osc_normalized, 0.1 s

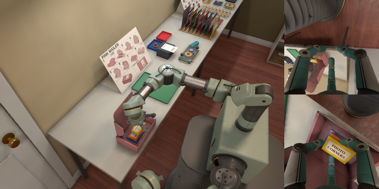R 487 -52 86, -5 -29 -96, 14 95 -30, 51, tips 0 -32 147, 30 16 147, -29 16 147. L 318 265 175, 6 -37 -93, -16 91 -38, 35, tips 0 26 147, 23 -13 147, -22 -13 146. Base. Camera 228 570 1105, 24 -62 -75, -93 -36 0

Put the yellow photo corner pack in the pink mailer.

[0.004, 0.004, -0.051, 0.000, 0.000, 0.000, 0.50, 0.000, 0.000, 0.000, 0.000, 0.000, 0.000, 0.000, 0.000, 0.000, 0.000, 0.000, 0.000, 0.000, 0.000, 0.000, 0.49, 0.000, 0.000, 0.000, 0.000, 0.000, 0.000, 0.000, 0.000, 0.000, 0.000, 0.000, 0.000]
